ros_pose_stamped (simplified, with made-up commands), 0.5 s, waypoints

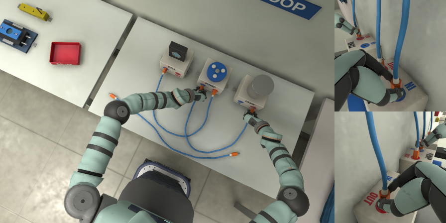R 651 -236 51, 72 -10 -69, 0 99 -14, 4, tips 14 28 104, 13 52 105, 6 38 53. L 656 30 49, 76 8 -64, 1 99 14, 5, tips 14 -27 104, 13 -51 105, 6 -38 53. Base. Camera 288 47 1214, 17 7 -98, 41 -91 0
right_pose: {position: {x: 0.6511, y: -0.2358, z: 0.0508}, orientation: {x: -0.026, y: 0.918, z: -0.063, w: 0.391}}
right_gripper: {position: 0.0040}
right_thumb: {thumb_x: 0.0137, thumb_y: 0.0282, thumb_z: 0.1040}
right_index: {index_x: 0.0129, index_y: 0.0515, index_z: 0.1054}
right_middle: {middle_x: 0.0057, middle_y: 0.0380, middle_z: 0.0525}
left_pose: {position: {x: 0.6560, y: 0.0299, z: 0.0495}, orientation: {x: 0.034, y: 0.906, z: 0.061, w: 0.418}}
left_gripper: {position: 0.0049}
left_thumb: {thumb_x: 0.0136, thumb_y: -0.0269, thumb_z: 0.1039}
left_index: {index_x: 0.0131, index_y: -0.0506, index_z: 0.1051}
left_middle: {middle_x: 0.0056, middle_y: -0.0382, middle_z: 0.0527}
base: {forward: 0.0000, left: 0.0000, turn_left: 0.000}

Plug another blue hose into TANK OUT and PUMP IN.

right_pose: {position: {x: 0.6535, y: -0.2367, z: 0.0493}, orientation: {x: -0.025, y: 0.918, z: -0.065, w: 0.391}}
right_gripper: {position: 0.0000}
right_thumb: {thumb_x: 0.0147, thumb_y: 0.0477, thumb_z: 0.0963}
right_index: {index_x: 0.0161, index_y: 0.0325, index_z: 0.0979}
left_pose: {position: {x: 0.6580, y: 0.0305, z: 0.0485}, orientation: {x: 0.033, y: 0.906, z: 0.062, w: 0.418}}
left_gripper: {position: 0.0000}
left_thumb: {thumb_x: 0.0144, thumb_y: -0.0459, thumb_z: 0.0974}
left_index: {index_x: 0.0163, index_y: -0.0323, index_z: 0.0979}
left_middle: {middle_x: 0.0056, middle_y: -0.0374, middle_z: 0.0533}
